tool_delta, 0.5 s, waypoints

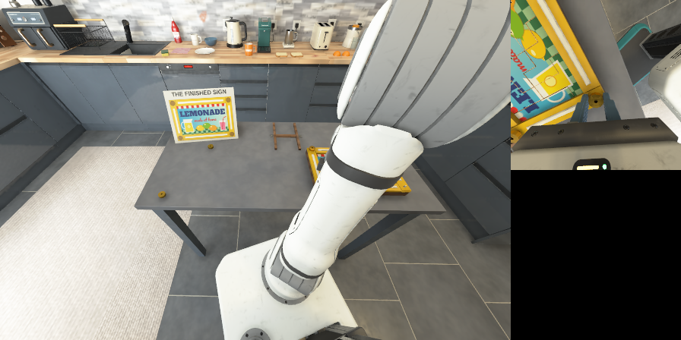R 263 540 384, 0 100 0, -39 0 -92, 27. Base. Head -18 50. Camera 595, 0 77 64, 100 0 0

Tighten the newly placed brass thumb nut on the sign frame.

R499501500500500635473 B500500500
